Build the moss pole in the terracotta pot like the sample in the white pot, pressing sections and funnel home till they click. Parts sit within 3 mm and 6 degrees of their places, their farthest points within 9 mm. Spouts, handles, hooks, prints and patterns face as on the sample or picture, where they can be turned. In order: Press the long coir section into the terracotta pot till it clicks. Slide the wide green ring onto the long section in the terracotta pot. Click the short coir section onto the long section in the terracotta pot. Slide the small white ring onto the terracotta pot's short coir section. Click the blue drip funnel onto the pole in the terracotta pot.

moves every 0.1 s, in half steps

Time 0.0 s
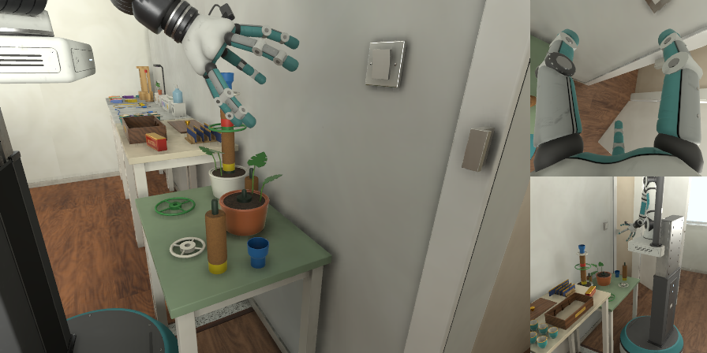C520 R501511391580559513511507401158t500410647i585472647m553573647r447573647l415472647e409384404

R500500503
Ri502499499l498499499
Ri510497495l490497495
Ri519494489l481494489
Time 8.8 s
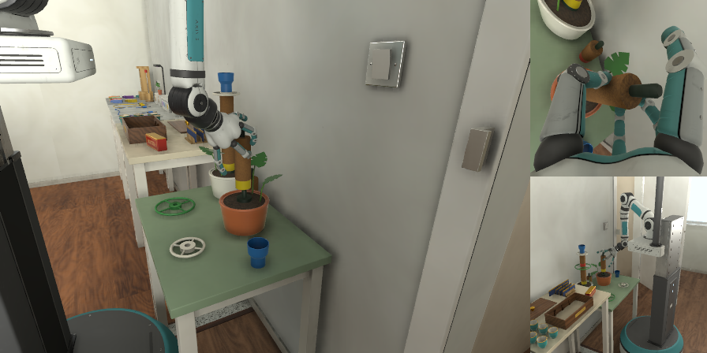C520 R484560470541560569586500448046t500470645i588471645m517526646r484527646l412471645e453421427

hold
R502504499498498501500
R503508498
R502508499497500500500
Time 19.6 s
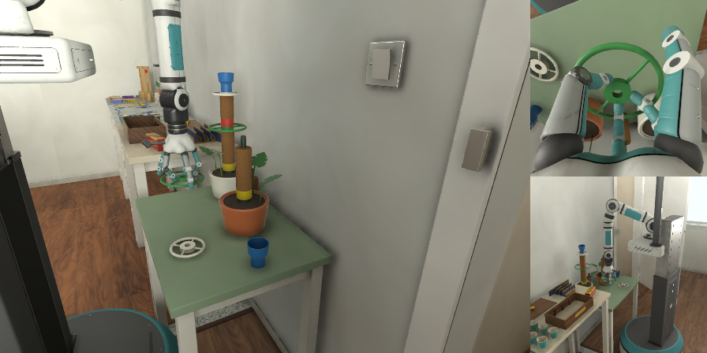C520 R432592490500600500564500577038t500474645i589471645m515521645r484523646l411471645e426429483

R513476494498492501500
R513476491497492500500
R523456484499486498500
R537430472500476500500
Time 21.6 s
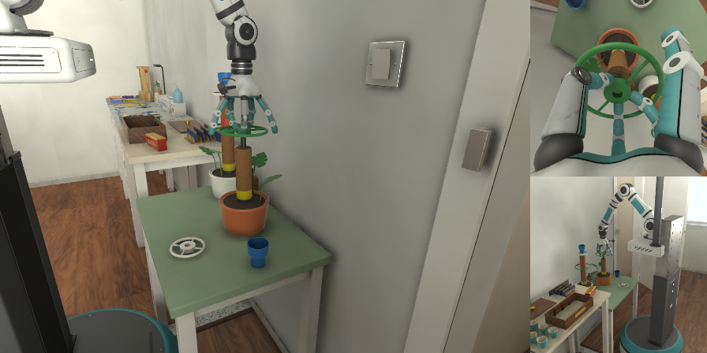C520 R485547471500600500482500598038t500474645i589471645m515521645r483523646l411471645e432401445

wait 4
R497500502
hold
R497500502
hold
hold
hold
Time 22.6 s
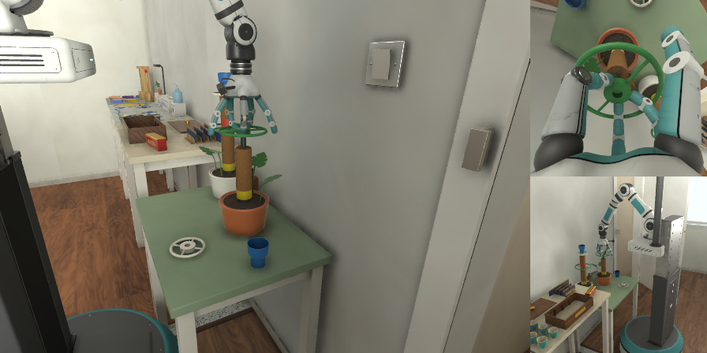C520 R484547471500600500482500598038t500474645i589471645m515521645r483523646l411471645e432401446

R500502500502498499500
R500506500
R499508498
R497510500
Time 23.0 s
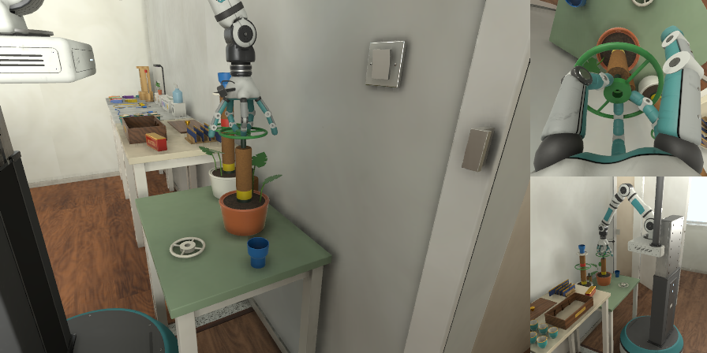C520 R485548471501600501481499598038t500474645i589471645m515521645r483523646l411471645e432402445

R498514501
R500522503
R500530503
R498532501
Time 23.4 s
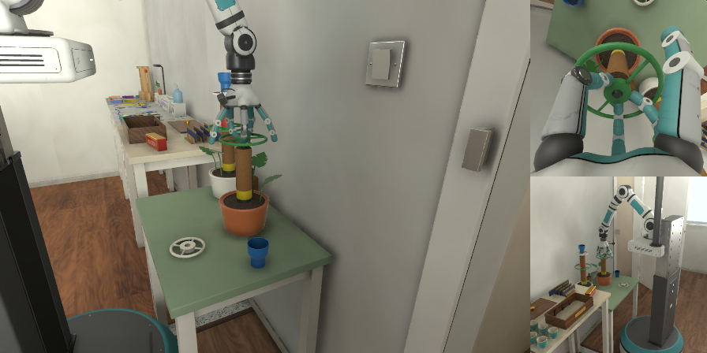C520 R484554471501600501481499598038t500474645i589471645m515521645r483523646l411471645e435405447

R498528501
R498520501
R498512501
hold
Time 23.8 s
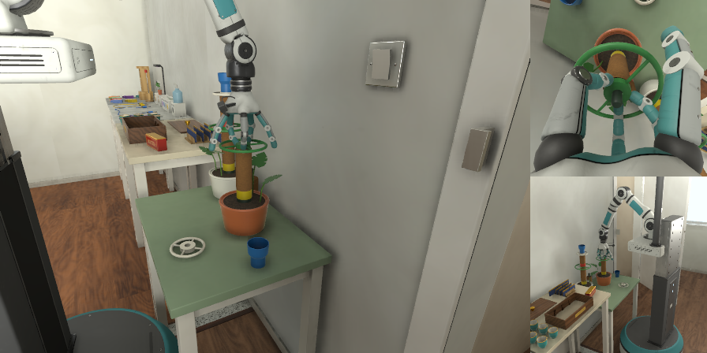C520 R484558471501600501481499598038t500474645i589471645m515521645r483523646l411471645e438408448

hold
Rt500510496m496494497r506488494
hold
Rt500508497m497496498r505491496
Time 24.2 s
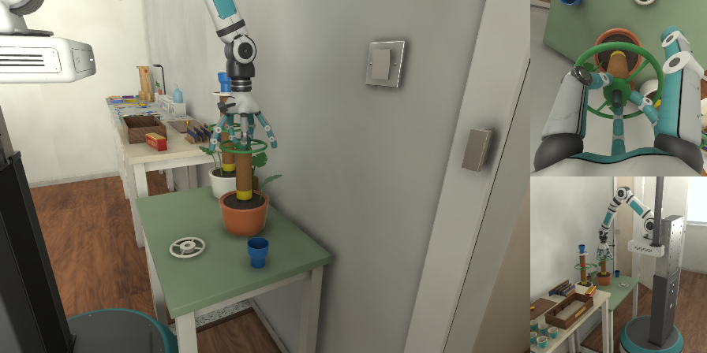C520 R484558471501600501481499598038t500473646i589471645m515521645r483522646l411471645e438408448

Rt500503499m499499500r502497499
R500498503t500500499m500501500r500501500
Rt500500499m501501500r500501500
Rt500500499m501501500r500501500
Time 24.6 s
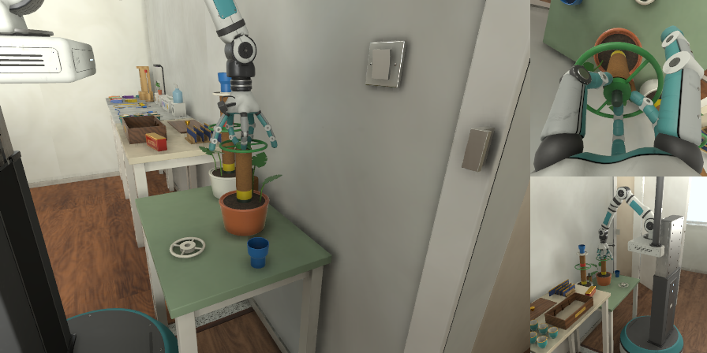C520 R485558471501600501481499598041t500472646i589471645m516523646r482524646l411471645e437407448

Rt500499500m501501500r500501500
R498498501t500497500m502502500r498502500
R498494501t500493500i508497496m504506500r496506500l492497496
R498490501502500499500t500490501i513496492m507509501r494508500l487496492
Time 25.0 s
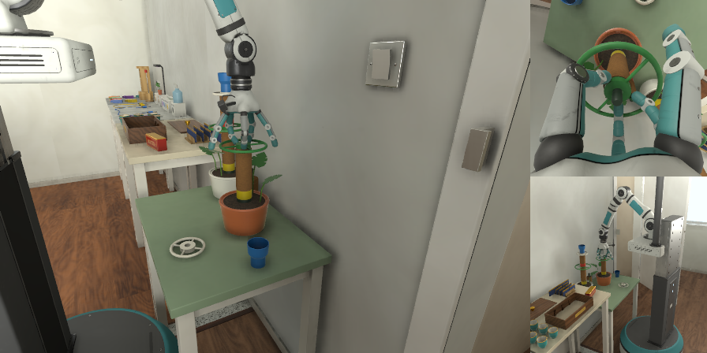C520 R485557471501600501481499598051t500467646i593470644m519526646r480528646l407470644e437407448

R494480502t500492501i513496492r496506500l487496492
R486470505502498496500i513496491l487496491
R472466509505494489500t500498500i512496491l488496491
R453468513509490484500i509497493l491497493
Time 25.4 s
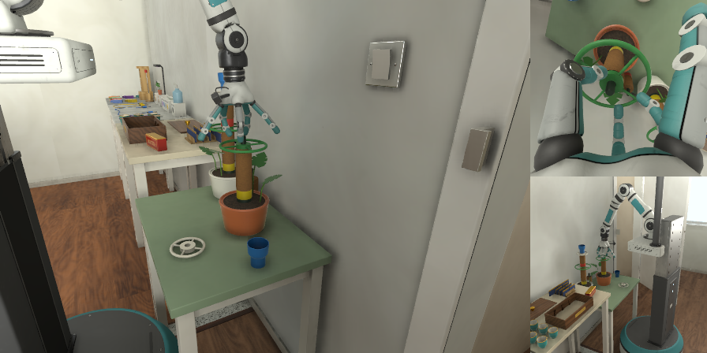C520 R480551472506600504478497597063t500460646i608465633m523532647r477532646l392465633e432401446

R435474519512488479500t500499500i506498495l494498495
R422484525514486475500
R414498531513484474500
R415514532512484472500
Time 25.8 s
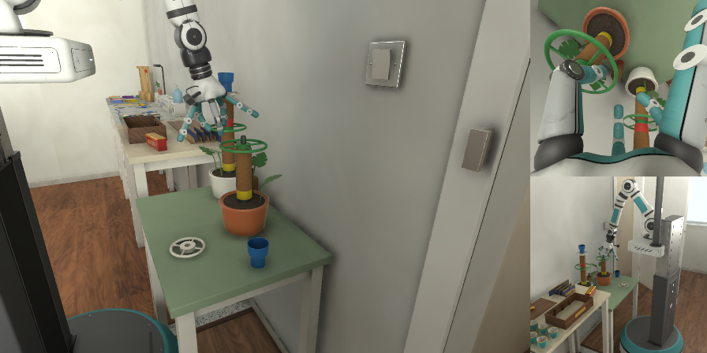C520 R464548478524596516466493594064t500460646i613463629m523532647r477532646l387463629e420393447

R421532533511484470500
R428548536511486470500
R441564531511486470500
R453574528512486472500
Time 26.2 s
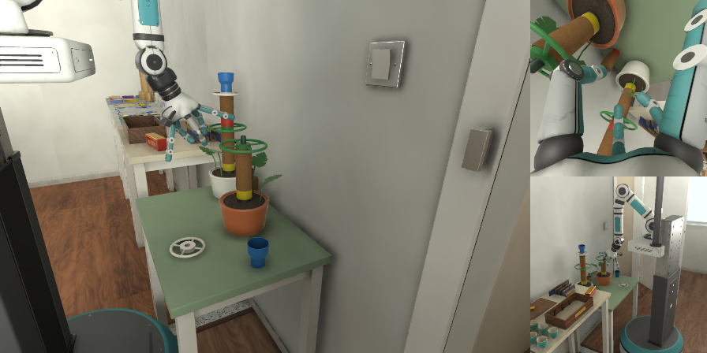C520 R449560484543586527454495589064t500460646i613463629m523532647r477532646l387463629e420402463

R468578525512488475500
R479580522510490476500
R492582523510492476500
R507584527510492476500
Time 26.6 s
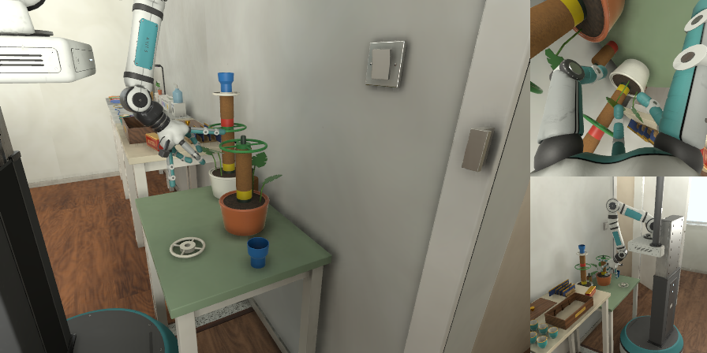C520 R446577489556575537447498585064t500460646i613463629m523532647r477532646l387463629e424428484

R519580528511492478500
R528568529509494481500
R529550528507496485500
R522530521506498491500
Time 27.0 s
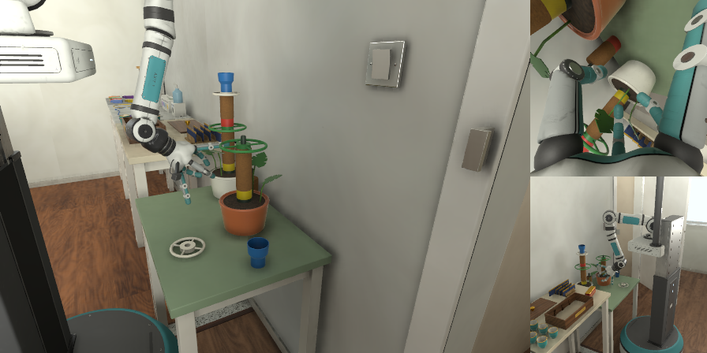C520 R452590495563564544443500582064t500460646i613463629m523532647r477532646l387463629e427451490

R514516512
R507506507
R502502503499500498500
hold
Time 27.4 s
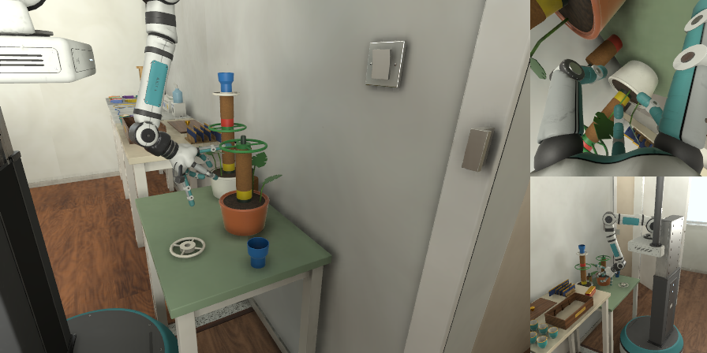C520 R453592496564563544443500582064t500460646i613463629m523532647r477532646l387463629e428454490

hold
R511504505
R524508510
R541516517
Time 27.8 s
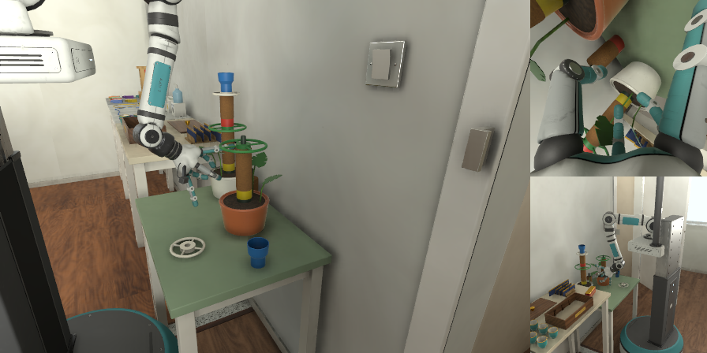C520 R457593498564563544443500582064t500460646i613463629m523532647r477532646l387463629e430454489

R556522524
R568526528
R572528530
R571528528
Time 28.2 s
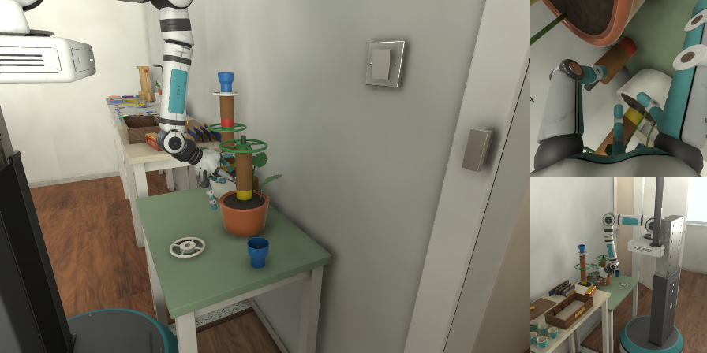C520 R472599504564563544443500582064t500460646i613463629m523532647r477532646l387463629e437458483

R567526526
R558520523
R544516518
R532510514
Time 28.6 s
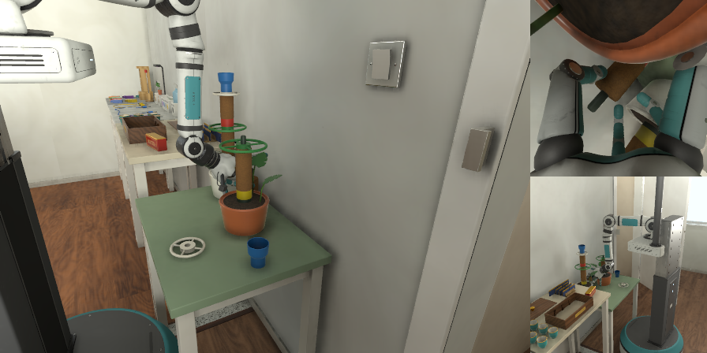C520 R484603508564563544443500582064t500460646i613463629m523532647r477532646l387463629e442462479

R522508511
R513506508
R505504504
R502500503
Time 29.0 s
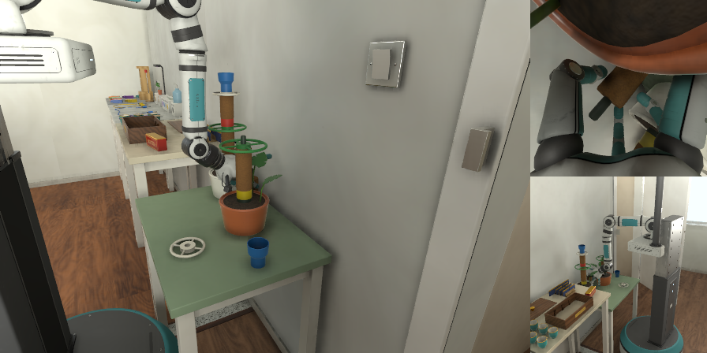C520 R487604509564563544443500582064t500460646i613463629m523532647r477532646l387463629e443463478

R501500502
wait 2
Rt500501500m499499500r501499500
Rt500505500m497496500r503496500
Rt500508500m495493500r505493500
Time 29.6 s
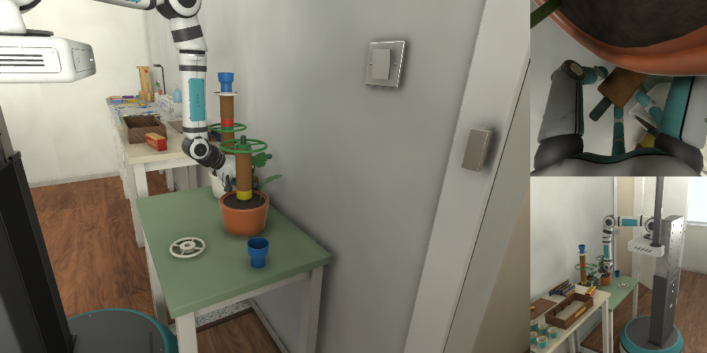C520 R487604509564563544443500582059t500463646i613463629m522530647r478530646l387463629e443463478

Rt500510500m494491500r506492500
Rt500511500m494491500r506491500
Rt500511495i499500501m494492496r506492496l501500501
Rt500528483i497501503m486480486r515479486l503501503
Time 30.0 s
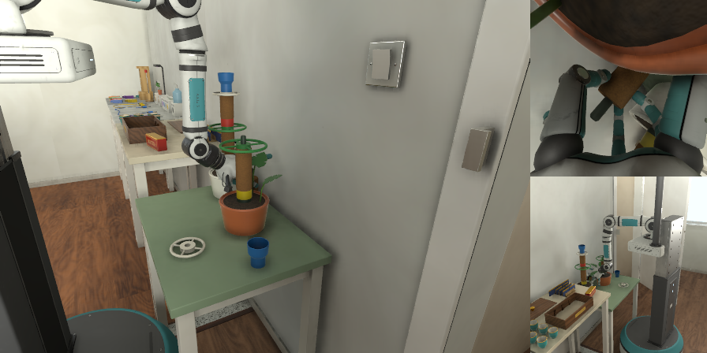C520 R487604509564563544443500582048t500468647i612463630m518525647r481526647l388463630e443463478

Rt500540469i494502506m479470475r522469475l506502506
Rt500541469i493503506m478469475r522469475l507503506
Rt500541470i493502506m477467474r522467475l507502506
Ri494502505m477466473r521466475l506502505
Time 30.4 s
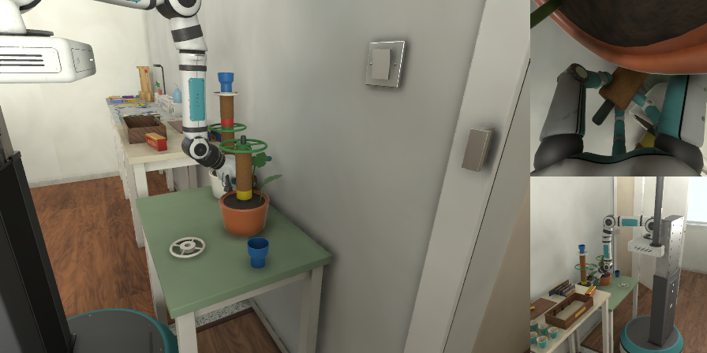C520 R487604509564563544443500582046t500470645i605466636m517526646r483526646l395466636e443463478

Ri494502505l506502505
hold
hold
hold
R496500501
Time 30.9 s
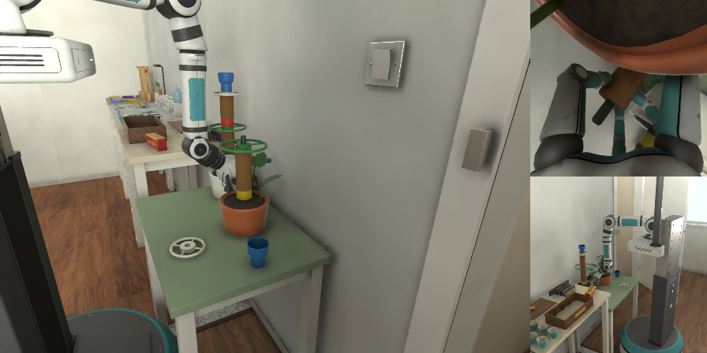C520 R487604509564563544443500582045t500470645i600468640m517526646r483526646l400468640e443463478

R492496499
R478492493
R465488488
R449482479t500539472m478465473r520465475
